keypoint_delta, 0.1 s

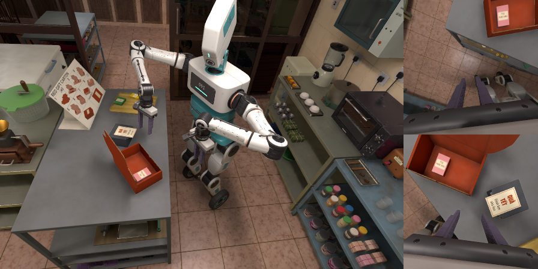R -243 944 937, -9 99 -12, -80 0 59, 65. L 68 888 696, 0 100 0, -62 0 78, 30. Base. Camera 1073, 7 71 70, 100 -9 0

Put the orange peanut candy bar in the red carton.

R490506565505500507498499497 L500500500500500500500500500 B500500500
